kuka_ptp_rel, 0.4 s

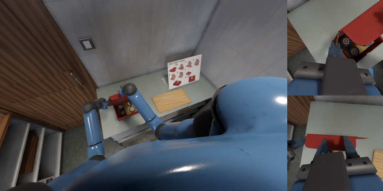R joints -23 10 115 -5 -87 4, 565 -30 274, 60 16 -78, 30 -95 3, 50. L joints -3 4 106 20 -78 -39, 564 119 184, 49 -36 -79, -66 -74 -8, 2. Torso joints 785. Base. Camera 95 -25 897, 50 -19 -84, -35 -94 0

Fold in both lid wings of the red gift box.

R: PTP_REL {A1 11.33, A2 0.37, A3 -0.72, A4 15.45, A5 -0.82, A6 -23.50}
L: GRIP(0.5)
